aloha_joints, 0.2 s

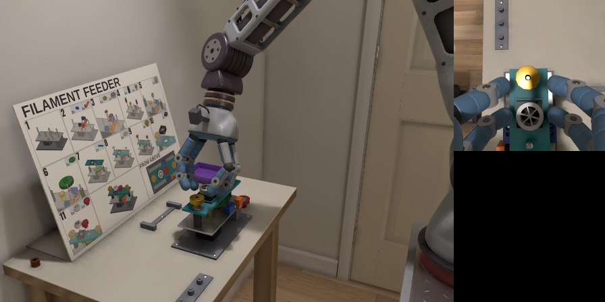R joints -1 20 117 35 48 -24, 762 112 123, 0 43 -90, 100 0 0, 37, tips 18 -27 147, 18 26 147, -18 27 147, -18 -27 147. Torso joints 383. Base. Camera 396 762 495, 41 -83 -37, -90 -44 -1
[-0.011, 0.352, 2.036, 0.607, 0.845, -0.419, 0.29, 0.018, -0.027, 0.147, 0.018, 0.026, 0.147, -0.018, 0.027, 0.147, -0.018, -0.027, 0.147, 0.383, 0.000, 0.000, 0.000]

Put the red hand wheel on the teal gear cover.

[0.025, 0.325, 2.021, 0.586, 0.901, -0.418, 0.31, 0.018, -0.027, 0.147, 0.018, 0.028, 0.147, -0.018, 0.027, 0.147, -0.018, -0.028, 0.147, 0.383, 0.000, 0.000, 0.000]
